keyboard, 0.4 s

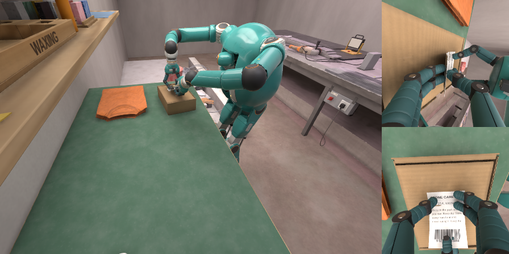R -108 489 1042, 0 100 -1, 92 0 38, 30, tips 0 -24 145, 12 23 147, -12 23 146. L -77 470 967, -37 59 72, -26 -81 53, 0, tips 0 9 145, 12 -8 146, -12 -7 145. Base. Camera 585, 1 62 79, 100 -1 0

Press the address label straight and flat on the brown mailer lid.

L> z7 thumb 0 5 0 index 0 -5 0 middle 0 -7 1
